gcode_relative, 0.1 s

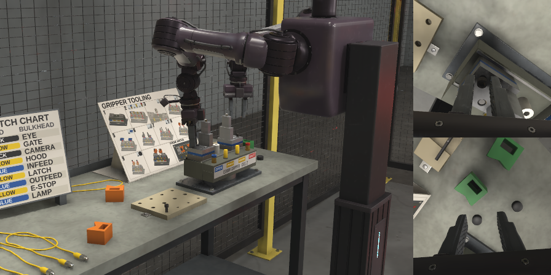R 551 -291 161, 0 0 -100, -70 -71 0, 38. L 467 89 141, -8 -4 -100, 50 -87 0, 20. Base. Camera -726 1569 657, 59 -77 -25, -79 -61 1

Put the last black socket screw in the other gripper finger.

T2 G91 G1 X-2.0 Y2.8 Z6.8 A0.0 B0.0 C0.0 S27.6
